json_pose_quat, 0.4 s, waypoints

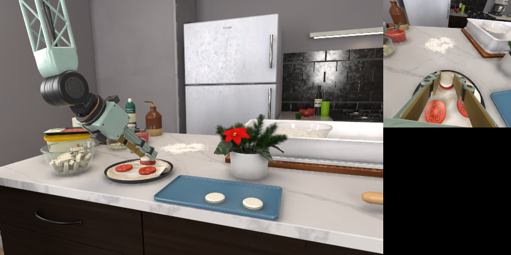R 593 -527 55, 72 -22 -66, -28 -96 1, 43. Base. Camera -153 -986 286, 92 35 -17, 36 -93 -2
{"arm": {"position": [0.593, -0.527, 0.055], "rotation": [0.062, 0.901, -0.128, 0.409], "gripper": 0.043}, "base": [0.000, 0.000, 0.000]}

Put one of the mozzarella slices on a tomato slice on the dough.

{"arm": {"position": [0.592, -0.528, 0.051], "rotation": [0.057, 0.901, -0.126, 0.411], "gripper": 0.042}}
